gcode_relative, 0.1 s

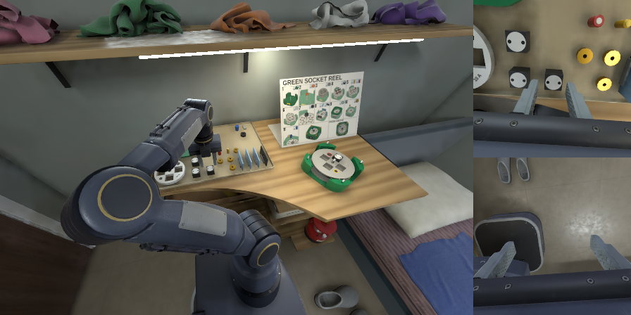R 328 -348 842, 0 0 -100, 0 -100 0, 110. L -41 499 843, 0 0 -100, 100 1 0, 40. Base. Head 78 47. Camera -14 78 1309, 14 67 -73, 98 -20 0

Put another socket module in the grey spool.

T2 G91 G1 X0.6 Y-0.6 Z-4.0
